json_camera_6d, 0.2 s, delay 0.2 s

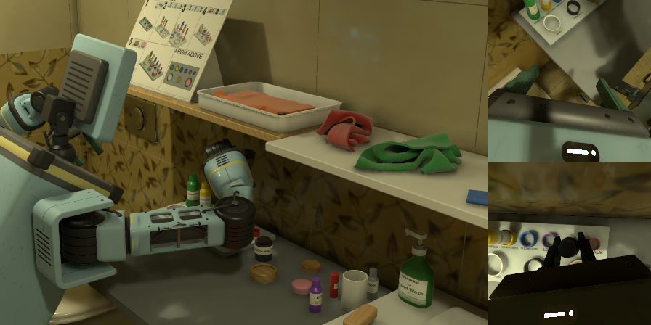R -1 122 1992, 29 69 66, 81 18 -55, 31. L -458 -19 2051, 59 80 8, -28 30 -91, 110. Base. Camera 832, 0 -95 -31
{"right": {"position": [-0.001, 0.122, 1.992], "rotation": [0.503, -0.697, 0.511, 0.812, 0.180, -0.555], "gripper": 0.031}, "left": {"position": [-0.458, -0.019, 2.051], "rotation": [0.759, -0.517, -0.396, -0.275, 0.297, -0.914], "gripper": 0.110}, "base": [0.000, 0.000, 0.000]}

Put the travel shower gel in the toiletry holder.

{"right": {"position": [-0.052, 0.104, 2.048], "rotation": [0.406, -0.716, 0.568, 0.883, 0.146, -0.447], "gripper": 0.025}, "left": {"position": [-0.458, -0.019, 2.051], "rotation": [0.759, -0.518, -0.396, -0.275, 0.297, -0.915], "gripper": 0.110}, "base": [0.000, 0.000, 0.000]}
